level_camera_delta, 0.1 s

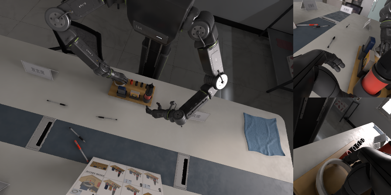R -73 875 502, 4 100 9, 100 -4 2, 81, tips 12 -10 103, 18 87 105, 3 86 105, -11 82 102, -24 82 89. L 150 819 296, -21 62 76, 91 -15 37, 58, tips 13 -4 105, 20 -75 105, 5 -75 105, -8 -33 55, -18 -33 50. Base. Camera 935, 12 91 39, 99 -14 0

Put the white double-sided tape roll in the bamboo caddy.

R501500500499500500489t501506501i499499500m500497500r500500500l500500500 L500500500500500500501t500500500i500500500m500500500r500499501l500500500
